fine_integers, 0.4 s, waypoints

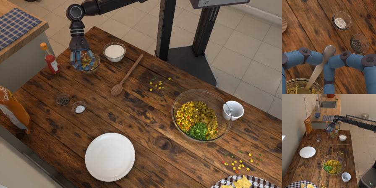R 501 -777 112, 68 -5 -74, -17 -98 -9, 6, tips 0 -19 133, 6 4 132, -6 4 132. Camera 1195 -646 916, -54 11 -83, 19 98 1
50103,-77703,11179,-28952,3017,-11373,632,0,-1885,13285,642,402,13202,-593,382,13231

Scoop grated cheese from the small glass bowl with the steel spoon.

48180,-77411,7475,-30003,3262,-7414,0,0,-1547,13107,318,199,12917,-195,116,12976
